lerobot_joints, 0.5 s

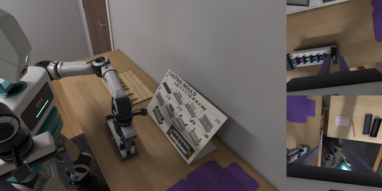R joints 144 62 -101 109 -52 115 -71, 320 -300 313, 0 0 -100, -82 -57 0, 128. L joints 98 3 -93 69 -82 91 -84, 498 -27 95, 0 0 -100, 50 -87 0, 28. Torso joints 330. Base. Camera 599 -490 822, -4 74 -67, 100 6 0
{"right_j1.pos": 144.1, "right_j2.pos": 61.9, "right_j3.pos": -101.4, "right_j4.pos": 109.5, "right_j5.pos": -52.3, "right_j6.pos": 115.1, "right_j7.pos": -71.3, "right_grip.pos": 100, "left_j1.pos": 98.0, "left_j2.pos": 3.3, "left_j3.pos": -92.6, "left_j4.pos": 69.3, "left_j5.pos": -81.8, "left_j6.pos": 90.8, "left_j7.pos": -84.2, "left_grip.pos": 22, "t1.pos": 329.8, "forward.pos": 0.0, "left.pos": 0.0, "turn_left.pos": 0.0}

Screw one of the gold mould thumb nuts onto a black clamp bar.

{"right_j1.pos": 144.1, "right_j2.pos": 61.9, "right_j3.pos": -101.4, "right_j4.pos": 109.5, "right_j5.pos": -52.2, "right_j6.pos": 115.1, "right_j7.pos": -71.2, "right_grip.pos": 100, "left_j1.pos": 99.7, "left_j2.pos": 3.6, "left_j3.pos": -91.6, "left_j4.pos": 69.2, "left_j5.pos": -80.7, "left_j6.pos": 92.5, "left_j7.pos": -84.0, "left_grip.pos": 22, "t1.pos": 329.9, "forward.pos": 0.1, "left.pos": 0.0, "turn_left.pos": 0.0}
